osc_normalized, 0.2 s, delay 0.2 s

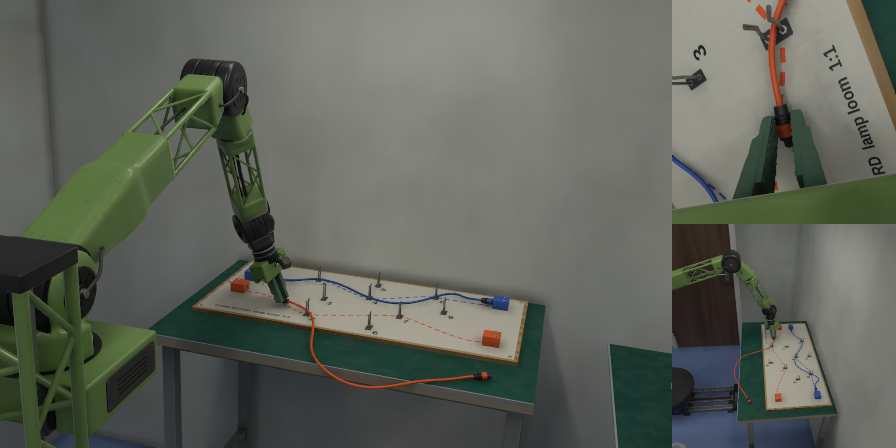R 1000 -75 28, 14 -32 -94, -95 23 -22, 16. Base. Camera -859 -696 859, 93 24 -29, 26 -96 4

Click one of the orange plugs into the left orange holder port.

[0.106, 0.154, -0.010, -0.001, 0.001, 0.144, 1.00, 0.000, 0.000, 0.000]
